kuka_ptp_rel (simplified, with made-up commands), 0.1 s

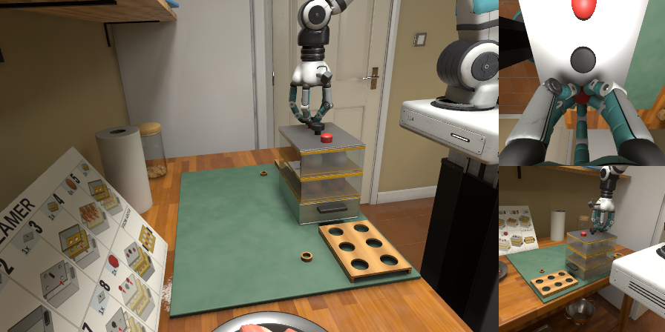R joints 9 3 125 0 52 45, 457 -62 238, 0 0 -100, 58 -81 0, 21, tips 0 -18 145, 17 -5 146, 11 15 146, -11 15 146, -18 -6 146. Torso joints 773. Base. Camera 751 756 459, -14 -91 -38, -99 16 -4

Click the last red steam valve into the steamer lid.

PTP_REL {A1 -0.02, A2 0.26, A3 0.09, A4 0.00, A5 -0.35, A6 0.02}
GRIP(19.3)
